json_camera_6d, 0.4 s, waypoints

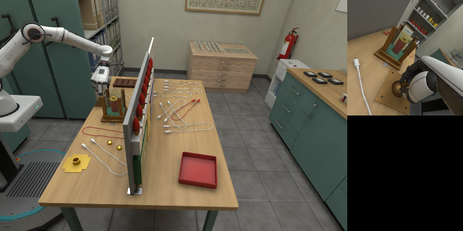R -466 -136 1375, -9 86 51, -4 51 -86, 11, tips 21 51 176, 34 82 177, 9 83 177, -15 61 79, -31 59 72. Base. Camera 753, 6 -82 -57
{"arm": {"position": [-0.466, -0.136, 1.375], "rotation": [0.995, 0.100, 0.010, -0.043, 0.508, -0.861], "gripper": 0.011, "thumb": [0.021, 0.051, 0.176], "index": [0.034, 0.082, 0.177], "middle": [0.009, 0.083, 0.177], "ring": [-0.015, 0.061, 0.079], "little": [-0.031, 0.059, 0.072]}, "base": [0.000, 0.000, 0.000]}

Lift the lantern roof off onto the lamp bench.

{"arm": {"position": [-0.465, -0.135, 1.377], "rotation": [0.995, 0.099, 0.011, -0.042, 0.508, -0.860], "gripper": 0.000, "thumb": [0.023, 0.075, 0.167], "index": [0.031, 0.068, 0.172], "middle": [0.009, 0.071, 0.172], "ring": [-0.014, 0.060, 0.079], "little": [-0.031, 0.059, 0.072]}, "base": [0.000, 0.000, 0.000]}
